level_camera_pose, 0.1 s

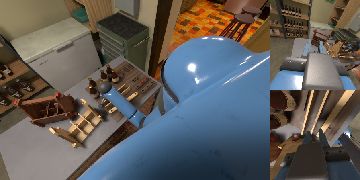R -184 742 385, -7 98 17, 98 10 -19, 30. L -452 433 -194, -53 13 84, 84 -5 54, 26. Base. Camera 878, 0 84 54, 100 0 0
R454685346493598517598510481030 L387608202447513584584495554026 B500500500

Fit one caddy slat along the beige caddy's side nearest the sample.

R455688353496599513594508466030
